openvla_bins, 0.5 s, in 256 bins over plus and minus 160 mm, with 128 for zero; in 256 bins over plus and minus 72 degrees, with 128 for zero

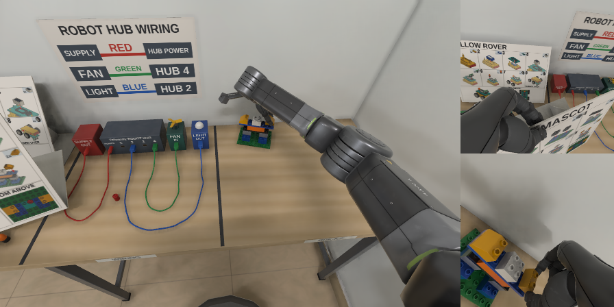R 145 -126 750, 42 67 61, 21 -72 66, 16, tips 15 25 124, 15 66 125, 6 46 63, -10 43 56, -22 42 51. L -638 -36 323, 64 53 55, 31 47 -82, 0, tips 15 -40 124, 21 -52 125, 7 -51 124, -13 -49 121, -28 -50 110. Base. Head -9 45. Camera 573, 1 -67 -74

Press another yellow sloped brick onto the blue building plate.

128 132 131 128 129 128 2 128 128 128 128 128 128 128 128 128 128 128 128 128 128 128 128 128 128 128 128 128 0 128 128 128 128 128 128 128 129 128 128 128 128 128 128 128 128 128 128 128 128
